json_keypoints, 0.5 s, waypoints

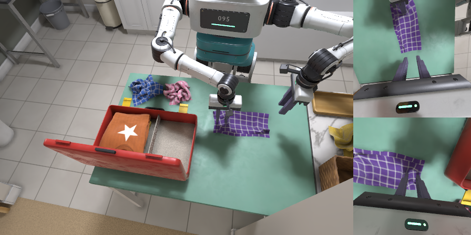R 454 77 25, 0 -1 -100, 18 -98 1, 27. L 416 304 152, 2 -13 -99, -99 -11 0, 30. Base. Camera 979 109 932, -46 -23 -86, -29 95 -9
{"right": {"points": [454.7, 78.4, 144.7, 450.2, 100.3, 24.5, 458.5, 54.5, 24.9]}, "left": {"points": [414.3, 319.3, 270.9, 391.6, 300.8, 151.9, 441.3, 306.3, 152.1]}, "base": [0.0, 0.0, 0.000]}

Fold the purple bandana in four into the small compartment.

{"right": {"points": [454.5, 79.2, 144.5, 447.8, 112.6, 24.3, 460.1, 44.1, 24.7]}, "left": {"points": [414.3, 319.3, 270.8, 391.7, 300.9, 151.8, 441.3, 306.4, 152.0]}, "base": [0.2, -0.1, 0.000]}
